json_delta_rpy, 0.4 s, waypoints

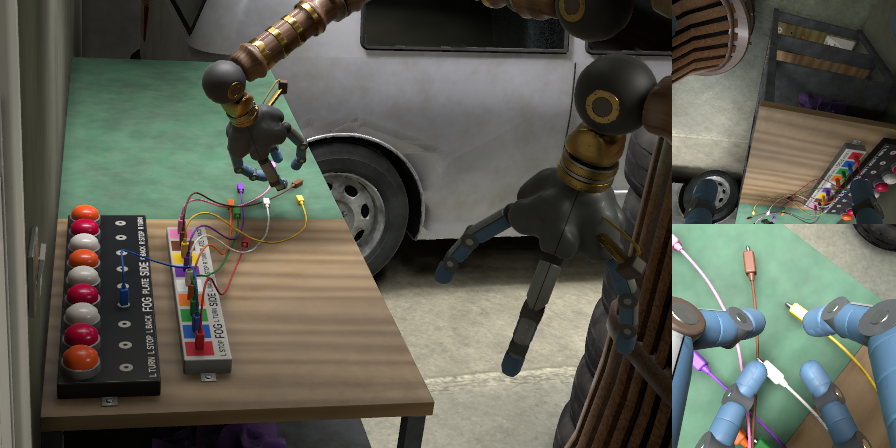R 520 -627 86, -49 -40 -77, -3 90 -44, 48, tips 0 -34 179, 34 0 179, 0 33 179, -34 0 179. L 394 366 322, 5 -20 -98, 53 83 -15, 195, tips 0 110 179, 110 0 179, 0 -110 179, -110 0 179. Base. Camera 892 1336 885, -23 -88 -42, -97 21 10

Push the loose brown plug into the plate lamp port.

{"right": {"position": {"x": -8.7, "y": -26.0, "z": -17.4}, "rotation": {"roll": -2.3, "pitch": 2.2, "yaw": 9.9}, "thumb": {"thumb_x": 0.0, "thumb_y": 1.5, "thumb_z": 0.0}, "index": {"index_x": -1.3, "index_y": 0.1, "index_z": 0.1}, "middle": {"middle_x": 0.0, "middle_y": -1.4, "middle_z": 0.0}, "ring": {"ring_x": 1.4, "ring_y": 0.0, "ring_z": 0.0}}, "left": {"position": {"x": 0.1, "y": 0.0, "z": 0.3}}, "base": {"forward": -0.2, "left": 0.0, "turn_left": 0.0}}
